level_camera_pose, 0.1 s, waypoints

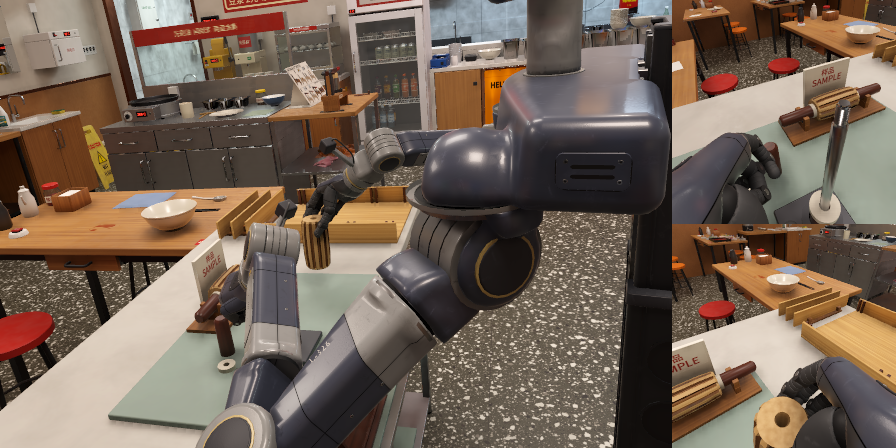R -99 425 1114, -53 82 -21, -36 0 93, 48, tips 15 12 124, 21 74 126, 3 76 125, -13 70 121, -28 87 110. L -179 464 842, 21 86 46, 93 -3 -38, 28, tips 17 -17 107, 16 -76 108, 6 -44 74, -10 -40 66, -22 -39 60. Base. Camera 581, -4 36 93, 99 12 0
R475606529447582479464500593048t500500500i500500500m500500500r500500500l500500500 L455616460521586546593497462028t500500500i500500500m500500500r500500500l500500500 B500500500

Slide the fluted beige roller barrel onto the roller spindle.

R474596521450582473454500589035t502531494i499482496m501490498r500497499l500502500 L446620457526586544588498453028i499500500 B500501500
